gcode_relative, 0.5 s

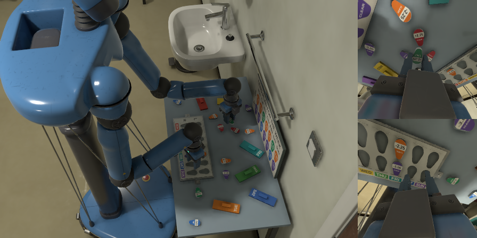R 338 -114 51, 0 0 -100, 49 -87 0, 40. L 536 102 54, 0 0 -100, -86 -51 0, 27. Base. Camera 243 -974 1440, 3 62 -78, 99 -10 -4

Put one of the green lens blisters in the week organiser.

T1 G91 G1 X2.4 Y-46.8 Z0.7 A-0.1 B0.1 C23.0 S39.6
T2 G91 G1 X-62.1 Y-28.4 Z0.0 A0.3 B-0.1 C-50.1 S22.8
